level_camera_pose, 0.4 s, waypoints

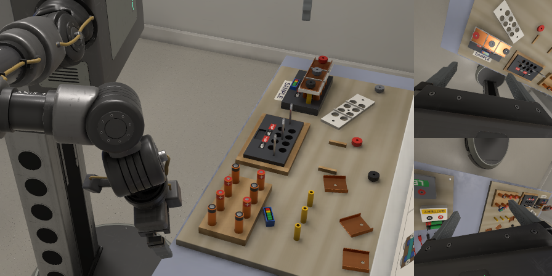R -78 721 739, 12 90 42, -9 -41 91, 110. L 257 671 1473, 0 100 0, -16 0 -99, 110. Base. Camera 949, 0 60 80, 100 1 0
R480680435512590542491459591110 L564668618500600500484500401110 B500500500

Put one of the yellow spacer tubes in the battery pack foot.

R488692453510572569455442568110 L564668619500600500484500401110
